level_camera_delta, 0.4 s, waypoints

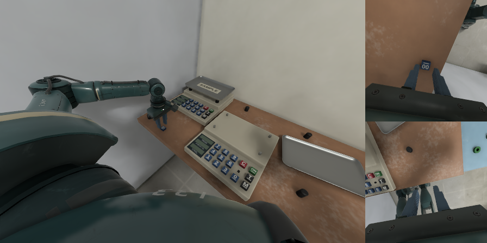R 373 282 13, 0 100 1, 71 0 -70, 34. L -107 453 448, 1 100 -1, -64 -1 -77, 32. Base. Camera 495, 0 70 72, 100 0 0

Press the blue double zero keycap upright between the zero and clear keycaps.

R500500500 L499506501500499500500 B500500500
